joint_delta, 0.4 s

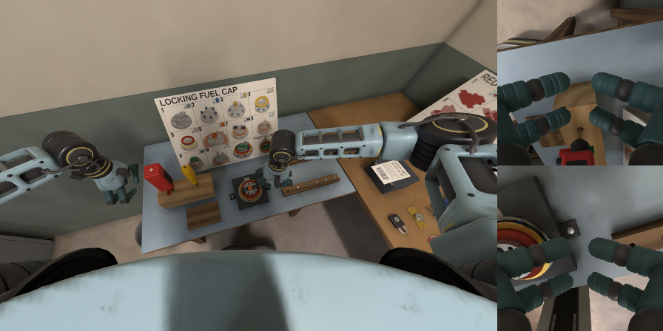R joints 79 34 -108 109 -106 71 -7, 378 -87 55, -2 1 -100, -5 -100 -1, 13, tips 19 -15 109, 19 14 109, -19 14 109, -19 -14 109. L joints 97 96 -117 126 -103 74 37, 332 382 115, 0 0 -100, 100 9 0, 16, tips 19 16 109, 19 -16 109, -19 -16 109, -19 16 109. Torso joints 752. Base. Head 0 60. Camera 120 1 635, 50 0 -87, 0 -100 0

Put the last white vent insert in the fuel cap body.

R493669478528471457481499t500500500i500499500m500500500r500500500 L500500500499500500499499t500500500i500500500m500500500r500500500 B500500500
